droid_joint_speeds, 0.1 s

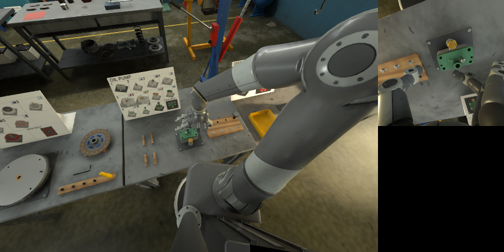R joints 32 19 65 135 -39 47 -53, 380 173 132, 0 1 -100, -7 100 1, 69, tips 0 -57 176, 30 120 161, 0 36 165, -30 125 157. Torso joints 759. Base. Head 8 60. Camera 6 166 791, 50 7 -87, 14 -99 0

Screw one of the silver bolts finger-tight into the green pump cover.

[0.12, -0.07, -0.05, 0.03, 0.06, -0.02, 0.07, 0.65, 0.000, 0.032, -0.035, 0.000, 0.000, 0.000, 0.000, -0.035, 0.002, 0.000, 0.000, 0.000, 0.000, 0.000, 0.000, 0.00, 0.00, 0.00]
